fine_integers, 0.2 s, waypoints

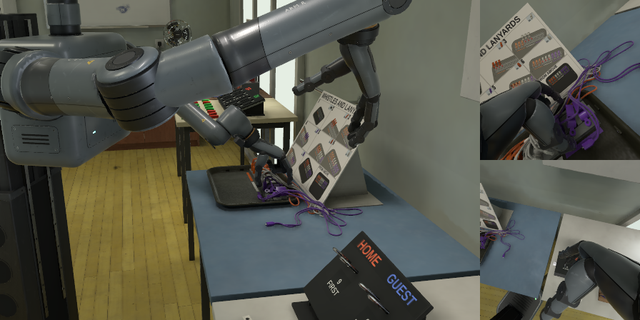R 589 -137 385, -62 24 -75, 78 15 -61, 96, tips 17 -13 122, 29 106 123, 6 107 125, -18 107 121. L 435 425 52, 8 2 -100, -95 -29 -8, 49, tips 17 -2 124, 28 -90 125, 6 -44 75, -13 -41 67. Base. Camera 597 -975 558, -18 94 -30, 98 18 -1
58907,-13746,38527,-16713,-17824,3556,9600,1685,-1268,12194,2906,10601,12348,560,10693,12458,-1797,10683,12107,43544,42475,5204,-24730,18338,-767,4862,1663,-182,12363,2750,-9007,12527,560,-4381,7491,-1314,-4056,6659,0,0,0

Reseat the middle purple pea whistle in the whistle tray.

58899,-13748,38483,-16711,-17821,3554,9600,1683,-1258,12197,2905,10594,12350,560,10686,12460,-1797,10676,12109,43648,42265,5208,-23208,18205,811,4858,1674,-192,12367,2757,-9027,12525,560,-4400,7461,-1324,-4055,6670,5,0,-4
